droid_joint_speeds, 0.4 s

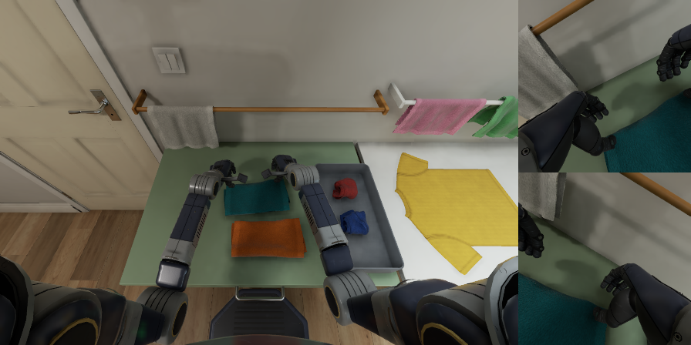R joints -12 17 0 72 4 -42 11, 580 -65 869, 14 21 -97, 99 6 15, 39, tips 15 20 124, 21 74 125, 4 75 125, -13 73 121, -28 75 109. L joints -9 10 -2 80 0 -43 17, 557 103 870, 16 -20 -97, -99 -6 -15, 41, tips 15 -19 124, 21 -75 126, 4 -75 125, -12 -75 122, -27 -77 109. Torso joints 708. Base. Head 0 55. Camera 106 0 1559, 57 0 -82, 0 -100 0

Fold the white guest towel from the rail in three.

[-0.07, -0.23, 0.00, 0.36, -0.21, 0.10, 0.22, 0.64, 0.000, 0.003, 0.000, 0.000, -0.006, 0.000, 0.000, -0.005, 0.000, 0.000, -0.003, 0.000, 0.000, -0.003, 0.000, 0.01, -0.21, -0.02, 0.33, 0.01, 0.13, -0.11, 0.65, 0.000, -0.006, 0.002, 0.000, 0.005, 0.001, 0.000, 0.008, -0.001, 0.000, 0.006, 0.000, -0.002, 0.003, 0.000, 0.000, 0.000, 0.000, 0.000, 0.00, 0.00]
